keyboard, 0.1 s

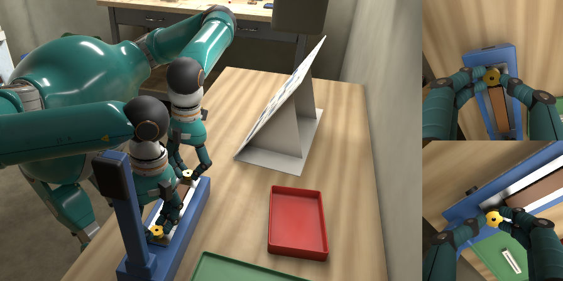R -94 495 454, 0 100 0, 69 0 72, 16, tips 0 -17 145, 12 16 146, -12 15 146. L -43 496 626, 1 100 0, 87 -1 -50, 17, tips 0 18 145, 12 -17 146, -12 -15 145. Base. Camera 588, 1 55 84, 100 -2 0

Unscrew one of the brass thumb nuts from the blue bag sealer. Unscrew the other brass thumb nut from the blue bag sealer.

R> q12 x15 L> q12 x15
